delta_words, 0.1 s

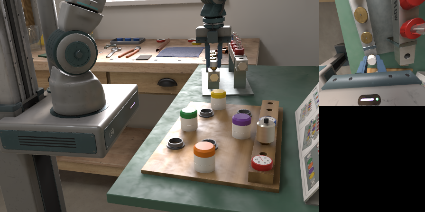R 164 290 1109, 0 100 0, 97 0 -23, 25. Base. Camera 397, -2 36 93, 100 6 0

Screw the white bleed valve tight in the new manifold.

R right 0 cw 29 close 4
